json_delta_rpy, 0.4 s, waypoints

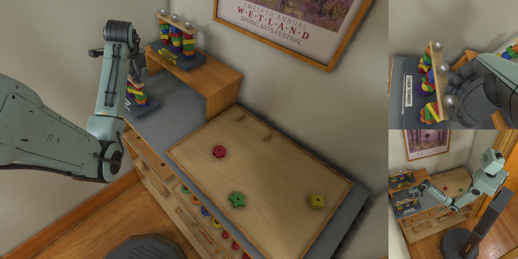R 603 204 176, 2 0 -100, 88 48 2, 19, tips 10 38 147, 32 75 149, 8 77 150, -13 51 68. Base. Camera 55 -283 678, 59 25 -76, 39 -92 0

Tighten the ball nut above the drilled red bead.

{"arm": {"position": {"x": -0.5, "y": -0.1, "z": -1.2}, "rotation": {"roll": 0.6, "pitch": -0.3, "yaw": 9.7}, "grip": 0.21, "thumb": {"thumb_x": 0.0, "thumb_y": -3.3, "thumb_z": -0.8}, "index": {"index_x": -0.5, "index_y": 0.4, "index_z": -1.0}, "middle": {"middle_x": 0.2, "middle_y": 2.9, "middle_z": 0.4}, "ring": {"ring_x": 0.1, "ring_y": -0.8, "ring_z": 0.4}}, "base": {"forward": -0.1, "left": 0.0, "turn_left": 0.0}}
